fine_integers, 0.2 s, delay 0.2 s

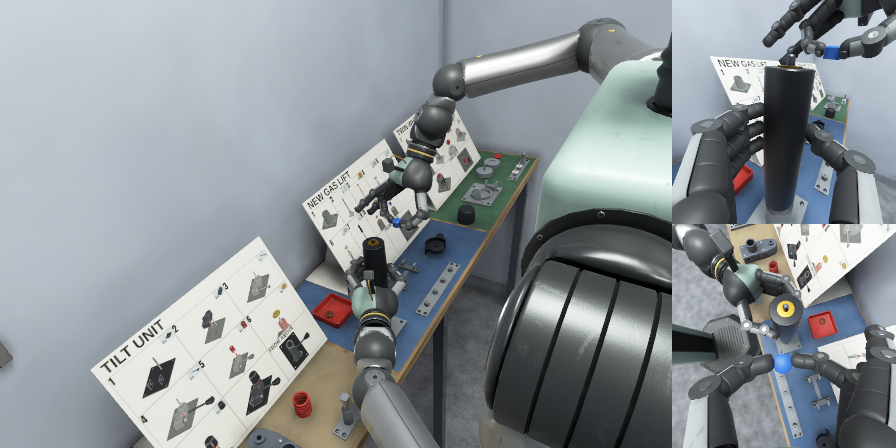R 490 -240 279, 13 55 -83, 98 -22 1, 16, tips 0 -19 129, 23 91 138, 0 15 131, -23 92 138. L 506 -175 196, 51 -86 0, -86 -51 0, 42, tips 0 31 144, 23 -28 146, 0 -29 146, -23 -28 146. Base. Camera 71 464 828, 53 -65 -54, -81 -57 -12
49030,-24043,27906,-21080,-16900,-6570,1602,0,-1904,12870,2303,9139,13773,0,1468,13052,-2303,9176,13778,50640,-17470,19612,15904,-9053,15972,4247,0,3145,14437,2303,-2844,14590,0,-2872,14644,-2303,-2843,14581,0,0,0

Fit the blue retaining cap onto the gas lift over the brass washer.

50852,-18130,29333,-20396,-17399,-6374,162,0,-1696,12798,2303,9140,13719,0,1122,12890,-2303,9196,13773,50681,-17436,19596,15901,-9078,15989,2757,0,-952,12542,2303,-341,13779,0,-530,13944,-2303,-311,13708,2,-7,2
